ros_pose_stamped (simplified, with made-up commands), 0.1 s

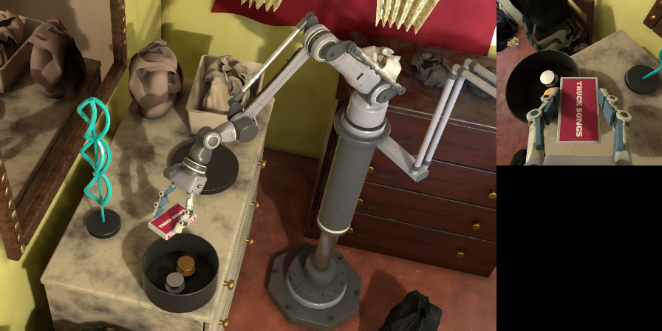R 670 -6 127, 62 22 -75, 20 -97 -11, 68. Camera 1225 914 1466, -46 -52 -72, -81 58 9
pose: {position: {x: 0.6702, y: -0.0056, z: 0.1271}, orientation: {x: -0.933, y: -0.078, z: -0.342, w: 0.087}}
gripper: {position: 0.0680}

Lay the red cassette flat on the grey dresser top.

pose: {position: {x: 0.6595, y: -0.0581, z: 0.1191}, orientation: {x: -0.943, y: -0.033, z: -0.329, w: 0.029}}
gripper: {position: 0.0592}
